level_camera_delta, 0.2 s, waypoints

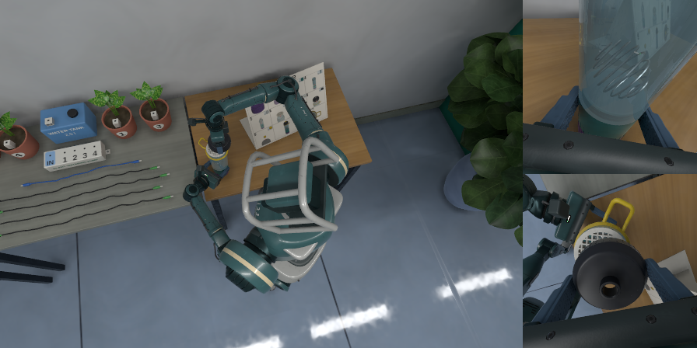R -138 1113 595, 0 100 0, -18 0 98, 91. L -153 1329 581, 51 36 78, 84 -1 -54, 73. Base. Camera 2194, 3 93 38, 100 -3 0

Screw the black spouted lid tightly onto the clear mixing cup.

R496501496500502499491 L500500500500499500492 B500500500
